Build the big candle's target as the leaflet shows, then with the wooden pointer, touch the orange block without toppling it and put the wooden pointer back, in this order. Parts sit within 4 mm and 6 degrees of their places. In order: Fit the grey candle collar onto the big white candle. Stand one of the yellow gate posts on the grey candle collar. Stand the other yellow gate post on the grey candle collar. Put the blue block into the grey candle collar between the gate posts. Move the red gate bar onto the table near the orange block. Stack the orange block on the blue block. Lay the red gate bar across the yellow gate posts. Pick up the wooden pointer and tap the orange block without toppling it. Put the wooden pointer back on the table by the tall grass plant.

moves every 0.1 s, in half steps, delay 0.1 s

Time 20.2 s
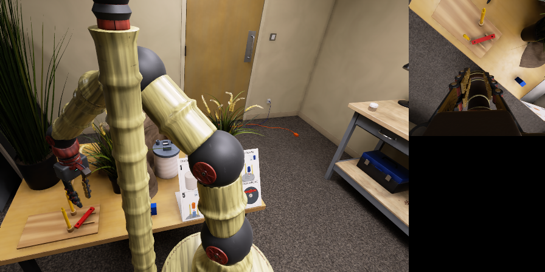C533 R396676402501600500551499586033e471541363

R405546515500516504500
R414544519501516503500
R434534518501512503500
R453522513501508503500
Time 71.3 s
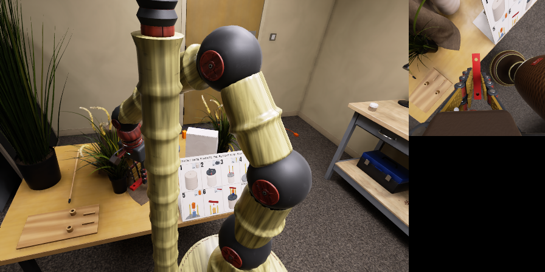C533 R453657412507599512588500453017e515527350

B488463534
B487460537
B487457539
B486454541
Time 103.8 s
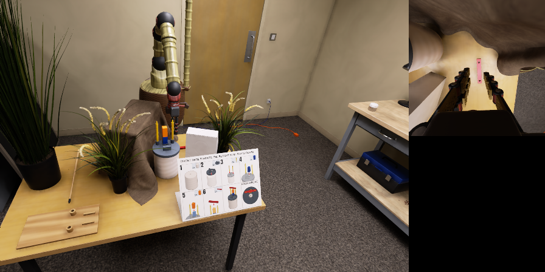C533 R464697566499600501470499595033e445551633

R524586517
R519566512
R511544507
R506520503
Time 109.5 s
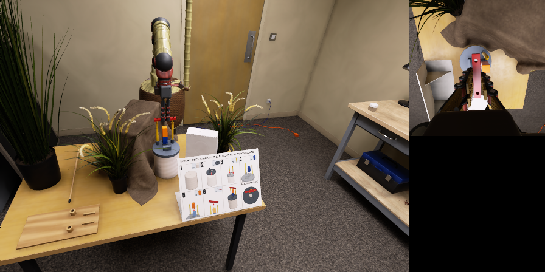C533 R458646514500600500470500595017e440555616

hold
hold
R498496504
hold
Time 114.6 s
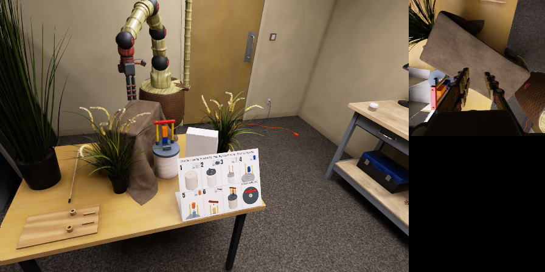C533 R406632548501600499452501588036e419532648

R392512543502472502500
R394524537500468502495
R399540531500464502500
R408556523502460502496
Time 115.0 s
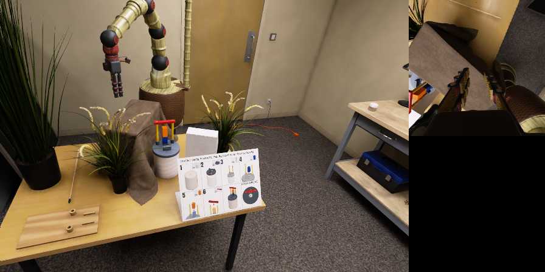C533 R384635556501600500436501577035e412531652

R419568516502460502500
R428580509500460502500
R433588508500462502500
R434592508500464502500
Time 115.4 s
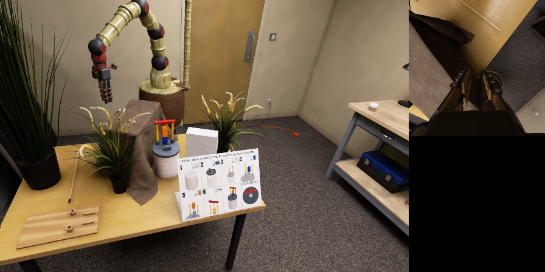C533 R367649560501600500417501556031e404535648

R437596506500466502497
R441598505498470502500
R441598503498472502500
R443598503498472502500
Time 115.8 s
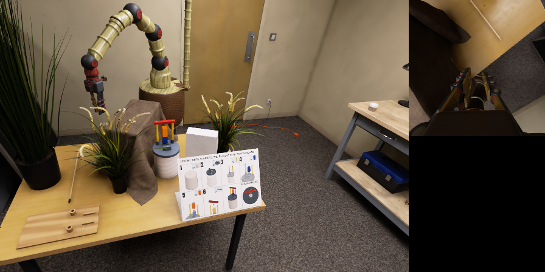C533 R355666561501600501407501537028e395544640

R444600499500472502500
R444600497500474502500
R444600493498474502500
R443596485498472502500
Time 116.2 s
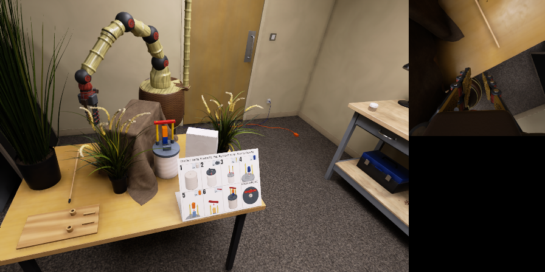C533 R342687561501600501402501518028e384556631

R443592475498472504500
R443582454498470504500
R445566439498466502500
R453528423498464502500
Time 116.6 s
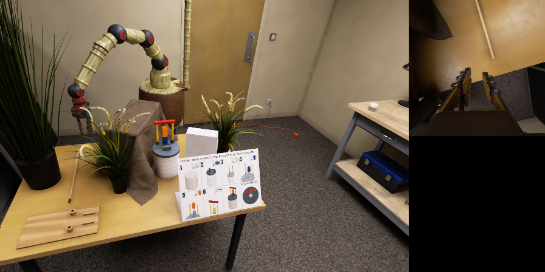C533 R329709556501600501400501495028e374572623

R462492419498466502500
R474466436498474504500
R484464464498482502500
R492474485498490502500
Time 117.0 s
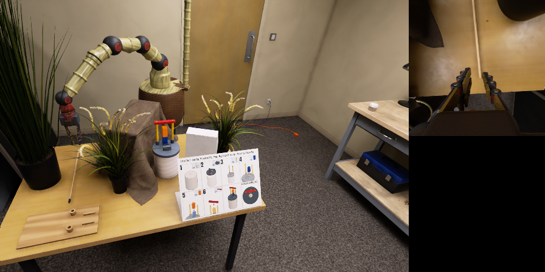C533 R320712542501600501403501474028e370585615

R499488496
hold
hold
hold
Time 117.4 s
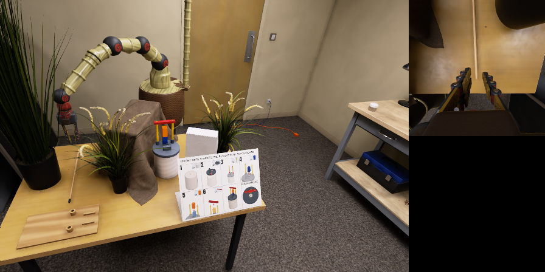C533 R318708539500600500405500468028e370585614

hold
R504496502
R506496503
hold
hold
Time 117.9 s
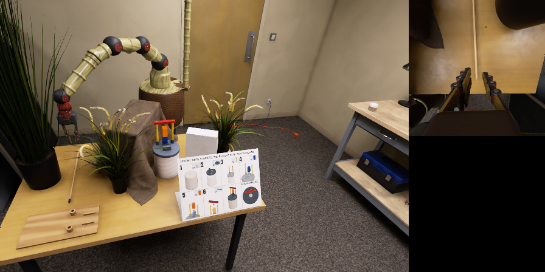C533 R319708539500600500405500468028e370585615

hold
R502512502
R502530502
R503548504
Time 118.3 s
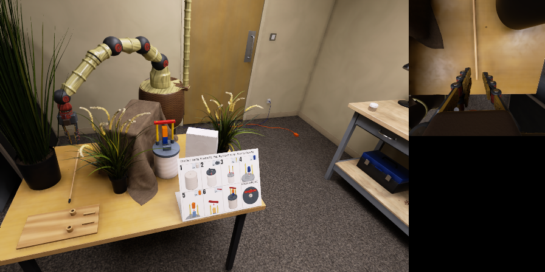C533 R319710539500600500405500468028e370585614

R504554502
R505558505
R503558504
R503554504
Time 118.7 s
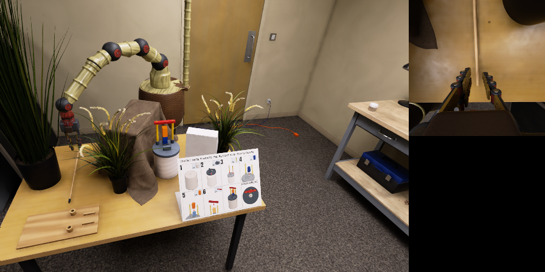C533 R319722539500600500405500468028e368593612

R503548504
R504536502
R502522502
R502508502
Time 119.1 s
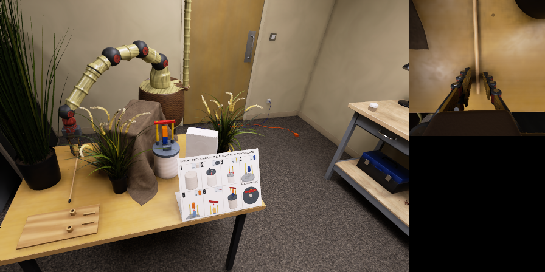C533 R319732540500600500405500468028e367600610

R502504502500500500490
R502504502500500500490
R502504502500500500490
hold
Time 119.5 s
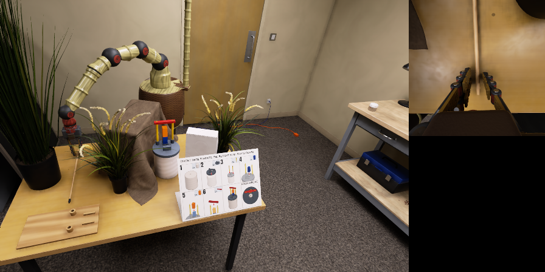C533 R319732540500600500405500468028e367601610

hold
R503504504500500500475
hold
hold
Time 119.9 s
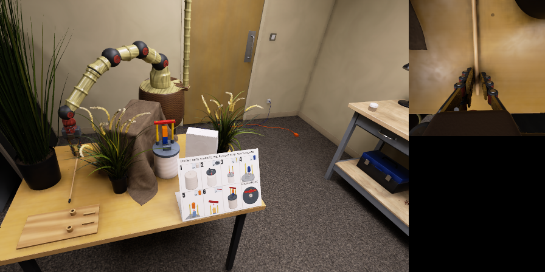C533 R319732539500600500405500468018e367601610

hold
R503502504
hold
hold
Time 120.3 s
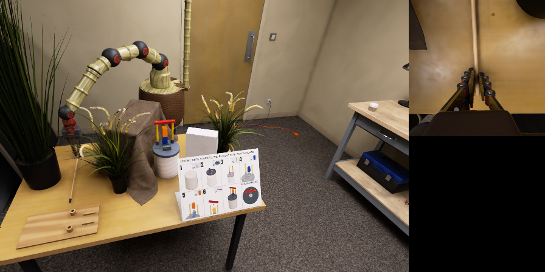C533 R319732540500600500405500468010e367601610

hold
hold
R503484510
R503466521
R503446543498500500500
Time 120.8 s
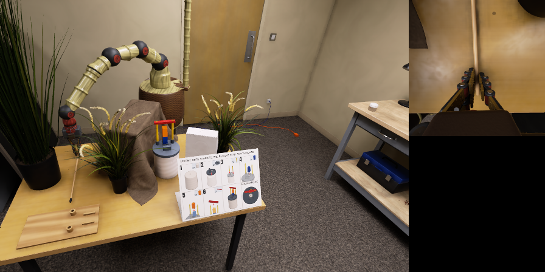C533 R319732541501600500405501468009e367600610

R506436567
R507430588498500498500
R504428593499500496500
R502428595
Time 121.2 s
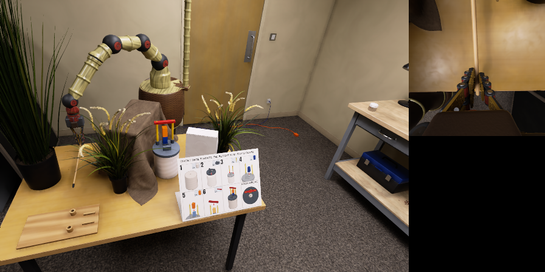C533 R320721552500600498405500468009e368584619

R504428595501500494500
R504424591
R504420591501500496500
R507418590501500496500
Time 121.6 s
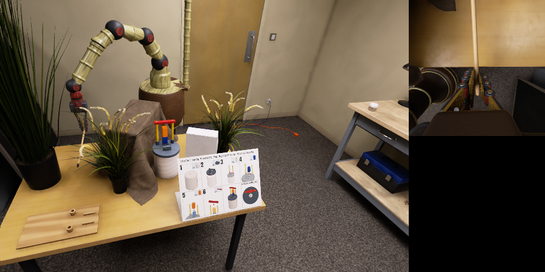C533 R321705574503600497405502468009e370566633

R509416586501500496500
R512412582502500496500
R514410576502500496500
R519406573504500497500
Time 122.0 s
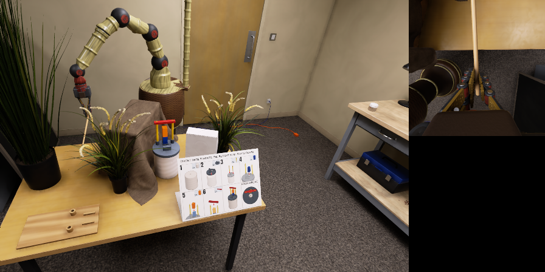C533 R323688591505600496405503468009e375551647

R523404570
R528402566504500499500
R535400561504500499500
R539400557506502499500
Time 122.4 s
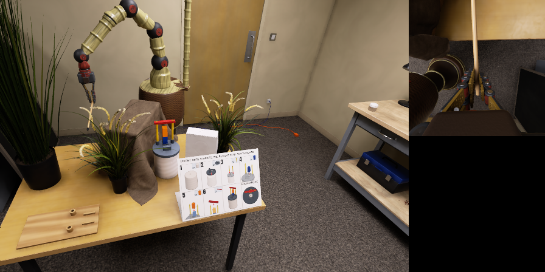C533 R328669605506600497405504469009e385538661

R546400552508502499500
R550402547508500501500
R557400544510500501500
R563404540510500501500
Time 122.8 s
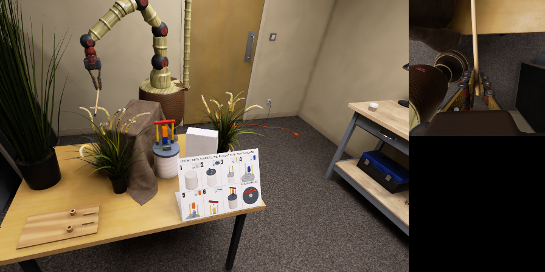C533 R338650615504600501405505469009e400528674

R568404535510500503500
R575410528510500503500
R582412525512500504500
R588420519512500504500
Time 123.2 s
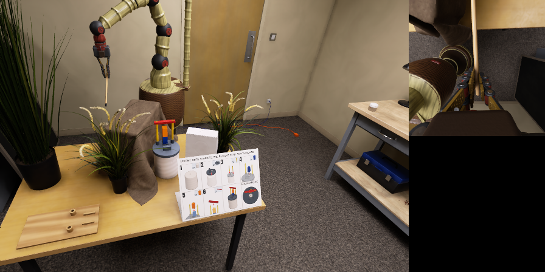C533 R352631622501600507405503470009e415522686

R593424514512502504500
R600434509514502504500
R604442503514500504500
R609456498514500504500
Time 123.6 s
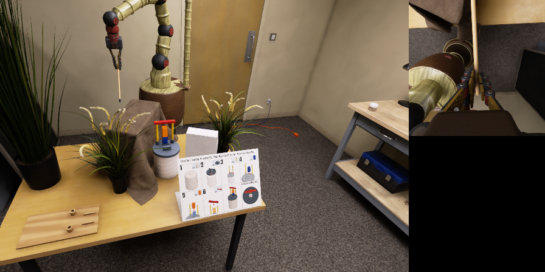C533 R372617624497599516404501471009e425520697

R612468492514500504500
R614480488514500504500
R615490486512500502500
R615502484512502502500
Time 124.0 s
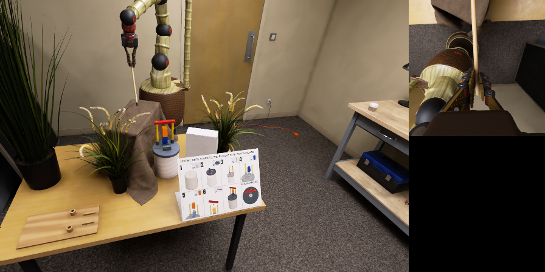C533 R395612622491596526405499470009e426520702

R615512486512502502500
R610520488510500501500
R602522493508500499500
R581520498506502499500
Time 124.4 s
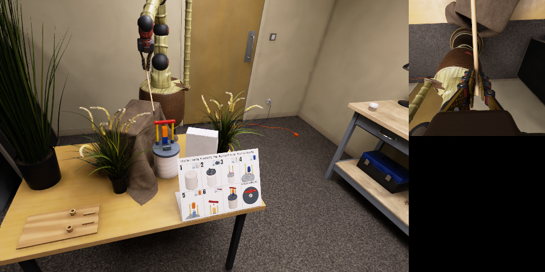C533 R418616618488594533405499470009e425520696

R555512499504502499500
R528504500
hold
hold
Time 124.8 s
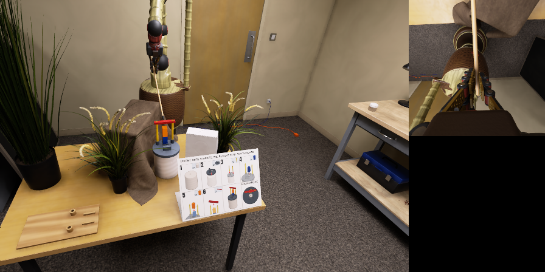C533 R428618618489593536404500471009e425520692

hold
R498498502
hold
hold
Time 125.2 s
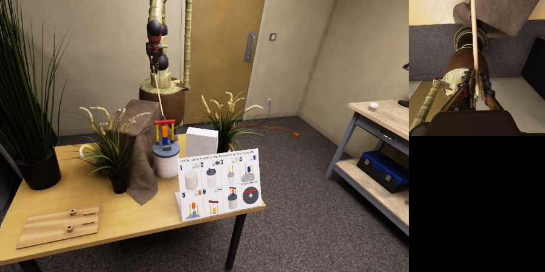C533 R428618618489593536404500471009e425520691

R496500503
R494500503
hold
R498496502
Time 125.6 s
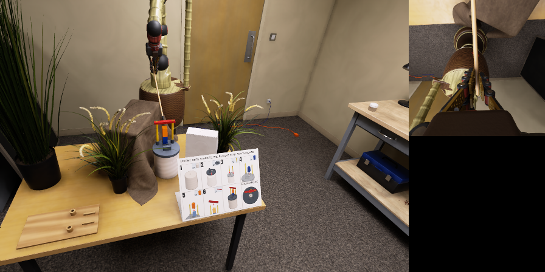C533 R427619618489593536404500471009e425520691

hold
R500498498
R504504488
R507508479
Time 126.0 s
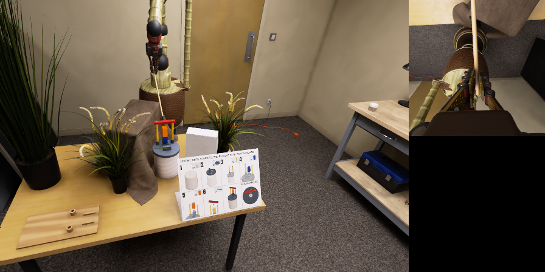C533 R427619617489593536404500471009e426520691

R507510475
R508510473
R507510477
R506512485
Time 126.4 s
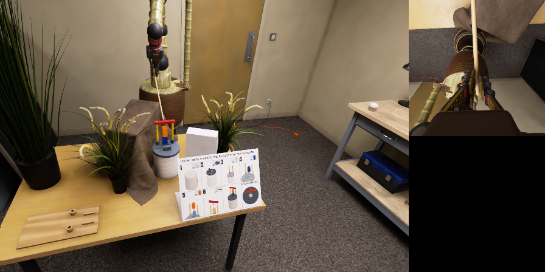C533 R429622611489593536404500471009e426521685

R503510494
R500508502
R497506506
R497506506
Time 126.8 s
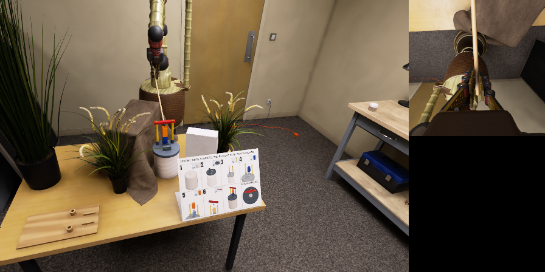C533 R430624609489593536404500471009e427521682

R497506506
R497506506
R498504504502500500500
hold
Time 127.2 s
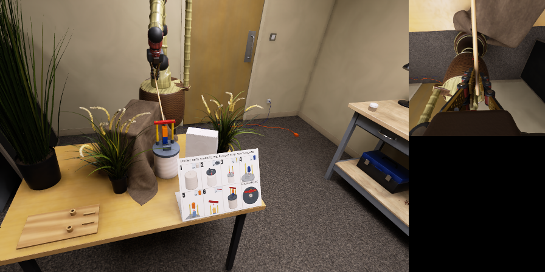C533 R430626610489593535404500471009e427522682

hold
hold
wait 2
R498496504
hold
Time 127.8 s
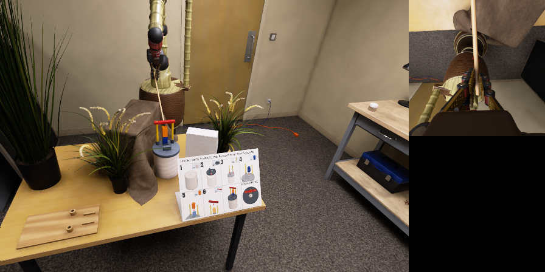C533 R430626610489593536404500471009e427522681

R498496504
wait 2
R500488500
R500480498
R497476508
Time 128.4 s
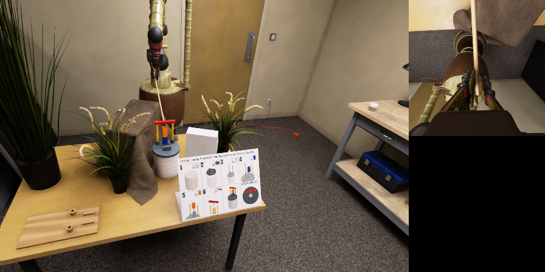C533 R430625610489593536404500471009e427522682

R491478525
R484476546
R477472557
R465470554498500498500
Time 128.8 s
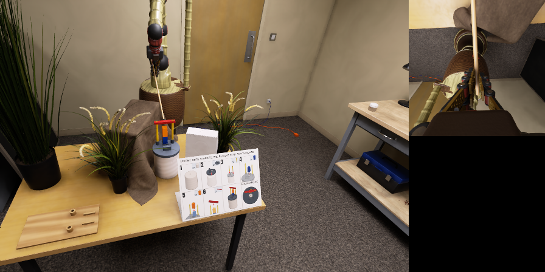C533 R429621614489593536404500471009e426521687

R448470542498500498500
R422472526495502495500
R399476515491502491500
R388486510489502489500
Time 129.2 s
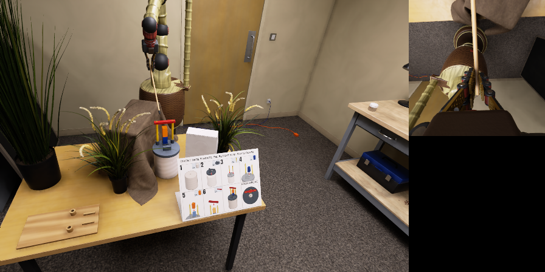C533 R419616623492594533404502472009e425520699

R384496509487502490500
R384508505485500490500
R387518504485500490500
R389530502485500490500
